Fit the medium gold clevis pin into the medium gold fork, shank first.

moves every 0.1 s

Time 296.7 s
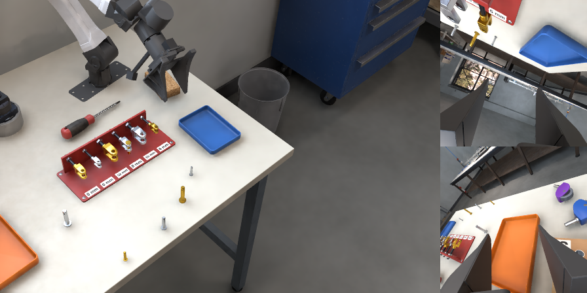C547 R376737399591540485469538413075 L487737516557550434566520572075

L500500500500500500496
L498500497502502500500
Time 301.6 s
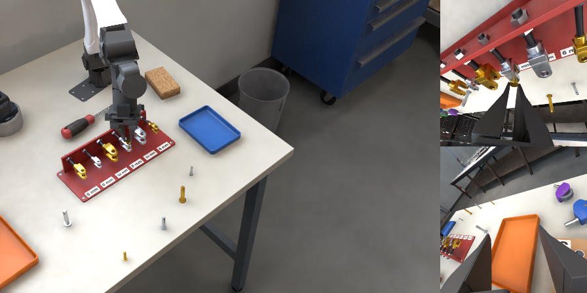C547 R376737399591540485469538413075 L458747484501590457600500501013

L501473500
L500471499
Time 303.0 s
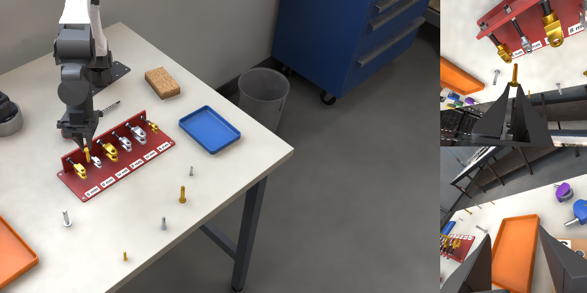C547 R376737399591540485469538413075 L436735463500590457600500500013

L487511486
L494510493500500499500
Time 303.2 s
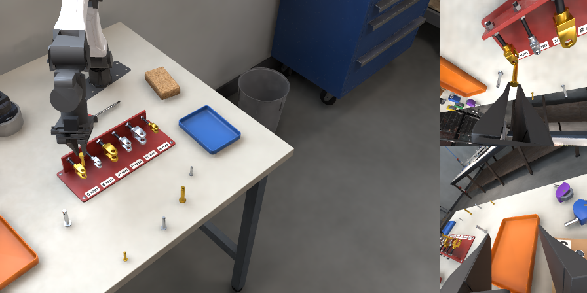C547 R376737399591540485469538413075 L434737461500591458600500500013

L498507496
L499507498501500499500
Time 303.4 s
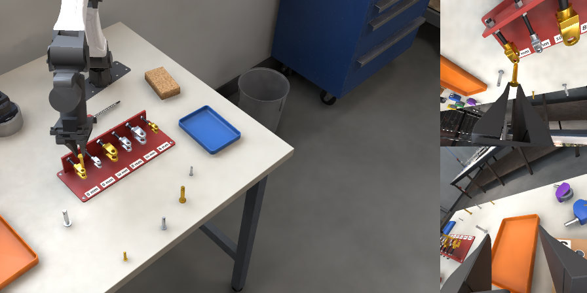C547 R376737399591540485469538413075 L434737461500590457600500500013

hold
hold
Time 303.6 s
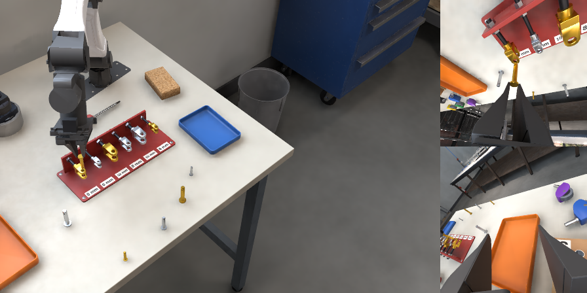C547 R376737399591540485469538413075 L434737461500590457600500500013

L498508499
L497509499501500499500
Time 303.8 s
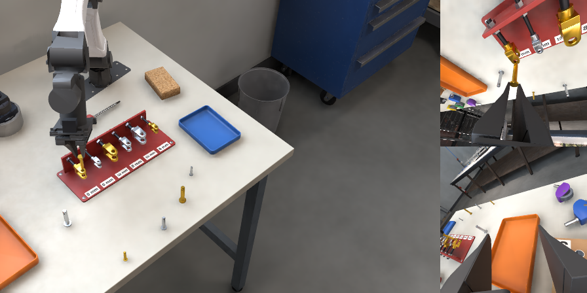C547 R376737399591540485469538413075 L433737460500590457600500500013

L498511500
L500512500501500500500
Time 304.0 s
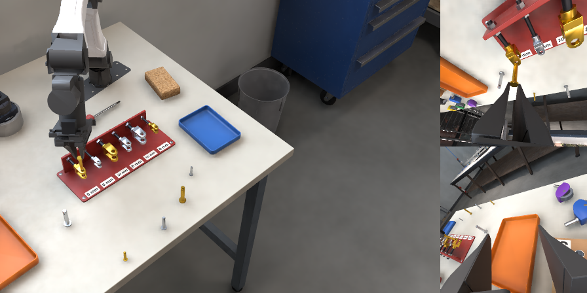C547 R376737399591540485469538413075 L433739460500590457600500500013

L501512500
L500511499
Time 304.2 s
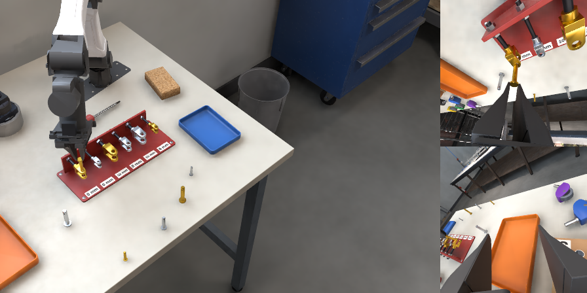C547 R376737399591540485469538413075 L434740460500590457600500500013

L499510500
hold
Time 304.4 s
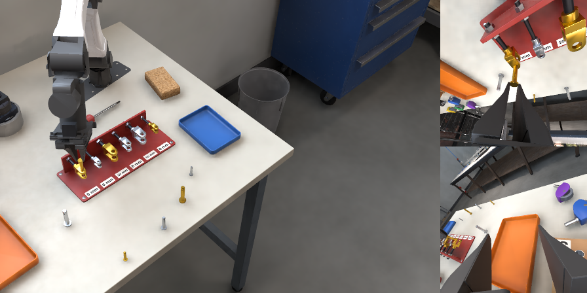C547 R376737399591540485469538413075 L433741460500590457600499500013

hold
L500506500501500500500
L500507500
L501509500501499501500
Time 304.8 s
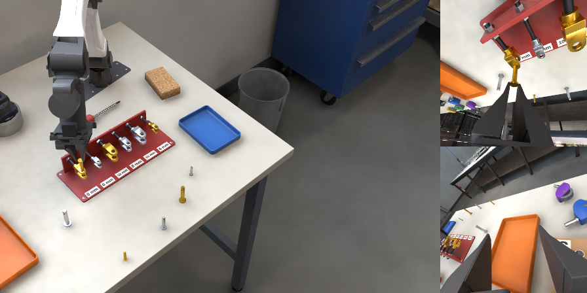C547 R376737399591540485469538413075 L434741460501590457600499500013

L501511500501499502500
L501516500
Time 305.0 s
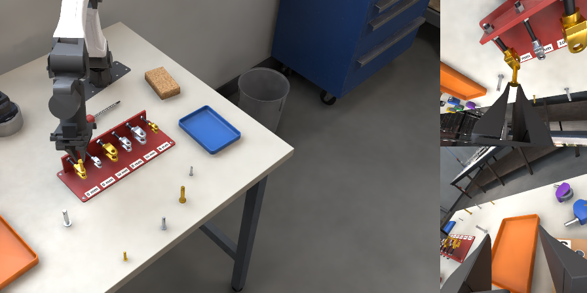C547 R376737399591540485469538413075 L434742460500590457600500500013

L501521500
L501523500
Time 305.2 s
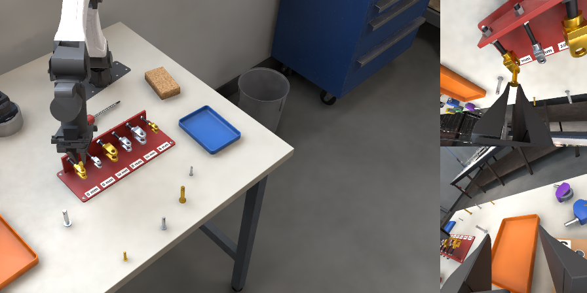C547 R376737399591540485469538413075 L434744460500590457600500500013

L501522500
L501518501
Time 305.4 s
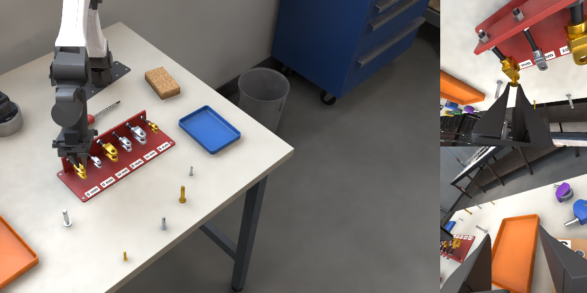C547 R376737399591540485469538413075 L434748460500590457600500500013

L501515501
hold
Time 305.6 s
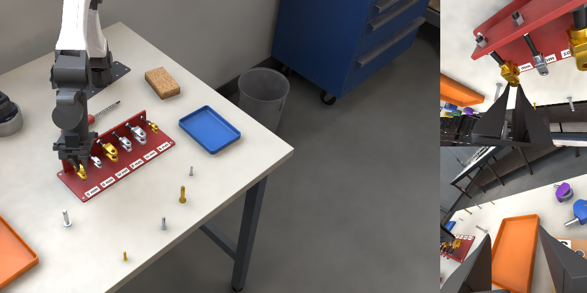C547 R376737399591540485469538413075 L434749460500590457600500500013

hold
L501508501501500502513
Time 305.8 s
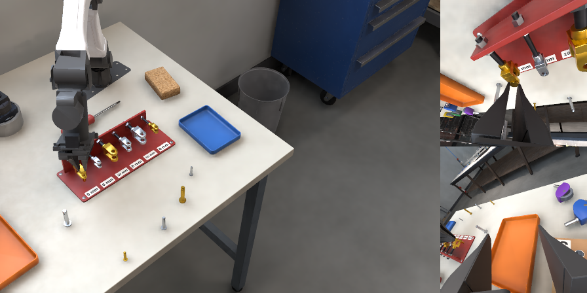C547 R376737399591540485469538413075 L434749460500590457600500500013

hold
hold
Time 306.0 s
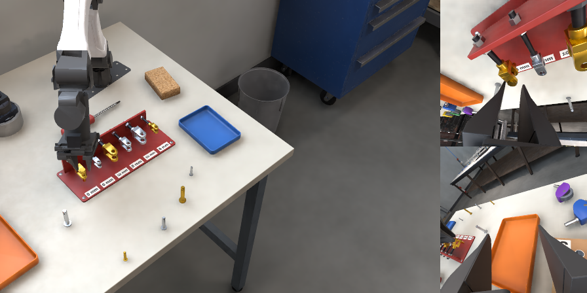C547 R376737399591540485469538413075 L434749460500590456600501500026

hold
L498506502501500501504
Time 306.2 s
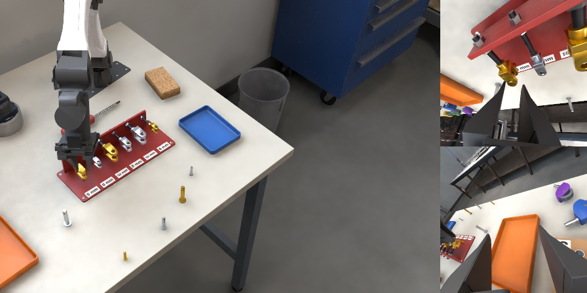C547 R376737399591540485469538413075 L434749460500590456600501500026

L498492502500500501500
L497475504499500501530
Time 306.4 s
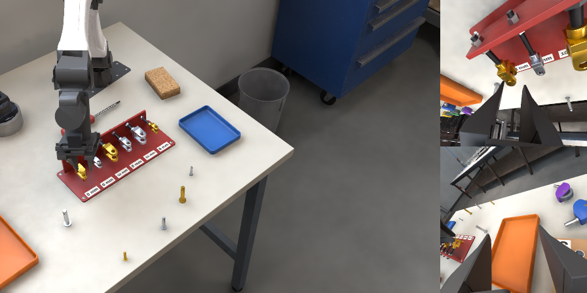C547 R376737399591540485469538413075 L434749460500590457600500500030

L497458513498500501500
L496448522496500501524
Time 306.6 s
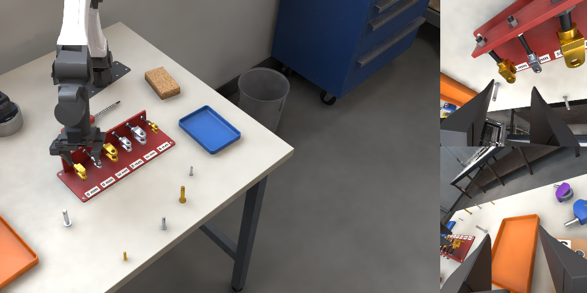C547 R376737399591540485469538413075 L434744463500591459600500501060

L495454528496500501500
L496467529498500501500
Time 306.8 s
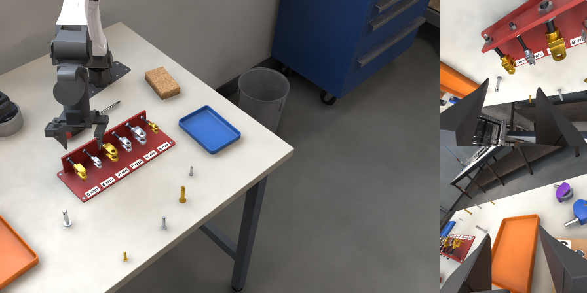C547 R376737399591540485469538413075 L434736469500590457600500501075

L496482520
hold
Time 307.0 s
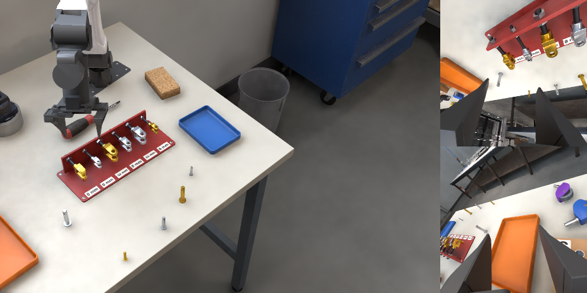C547 R376737399591540485469538413075 L434731472500589455600500501075

L496501507
hold
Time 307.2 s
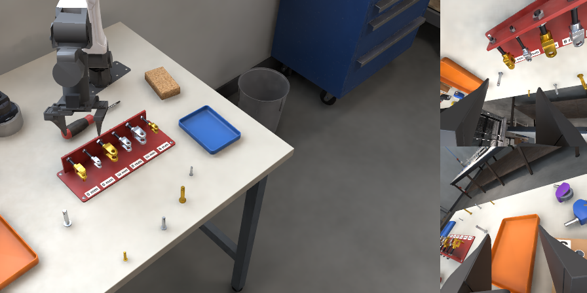C547 R377737399591540485469538413075 L434731472500589455600500501075

hold
L497499505
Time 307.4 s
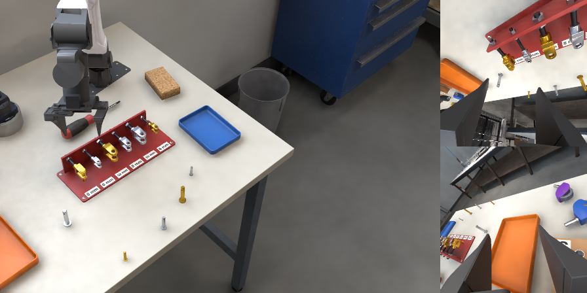C547 R376737399591540485469538413075 L434732473500590456600500501075

hold
hold
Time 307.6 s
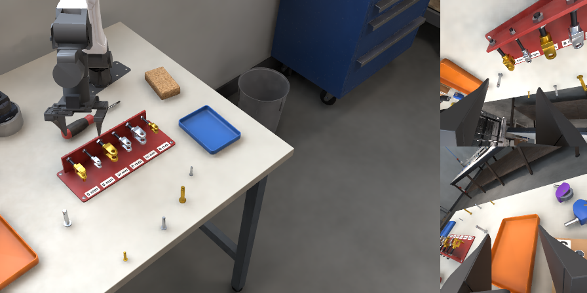C547 R376737399591540485469538413075 L434732473500590456600500501075

hold
hold
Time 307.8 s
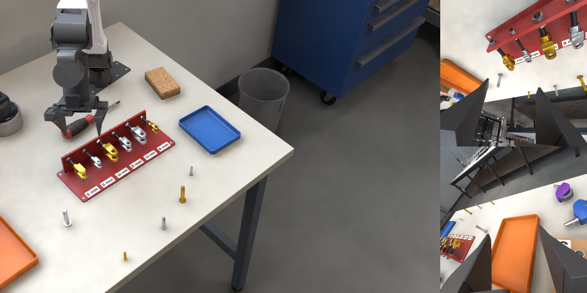C547 R376737399591540485469538413075 L434732473500590456600500501075

hold
hold
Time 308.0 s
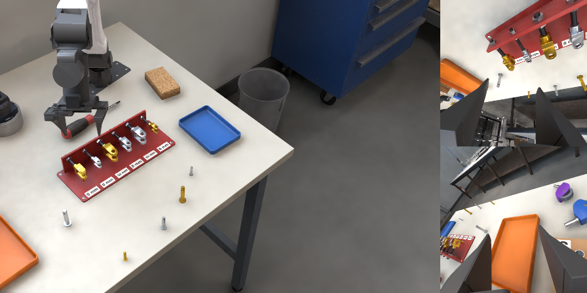C547 R376737399591540485469538413075 L434732473500590456600500501075

done
